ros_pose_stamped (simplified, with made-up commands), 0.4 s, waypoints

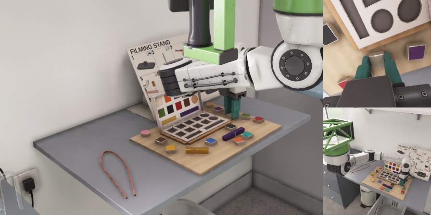R 761 -287 28, 0 0 -100, 99 -17 0, 28. Base. Camera -84 725 609, 72 -58 -39, -65 -76 -5
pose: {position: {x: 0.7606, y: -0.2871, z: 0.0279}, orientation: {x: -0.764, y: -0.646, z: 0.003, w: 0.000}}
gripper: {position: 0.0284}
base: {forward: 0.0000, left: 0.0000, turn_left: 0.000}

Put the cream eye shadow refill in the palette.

pose: {position: {x: 0.7641, y: -0.2763, z: 0.0453}, orientation: {x: -0.786, y: -0.618, z: 0.001, w: 0.001}}
gripper: {position: 0.0237}
base: {forward: -0.0001, left: 0.0000, turn_left: 0.000}
